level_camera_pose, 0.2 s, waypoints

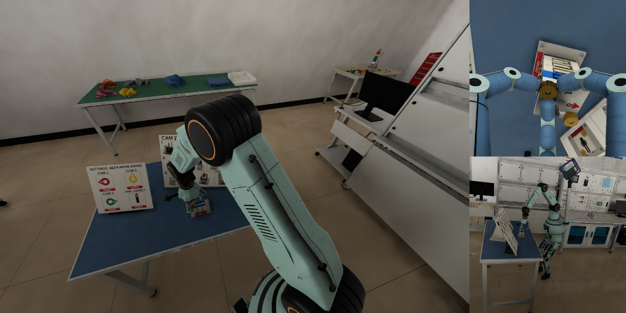R -192 658 390, 0 100 0, 0 0 100, 24, tips 0 -20 132, 17 10 133, -17 10 133. Base. Camera 748, 0 68 74, 100 0 0
R452664348500600500500500600024t500500500i500500500m500500500 B500500500

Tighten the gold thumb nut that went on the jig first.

R452664348500600501500499600019t500505500i495498500m504498500
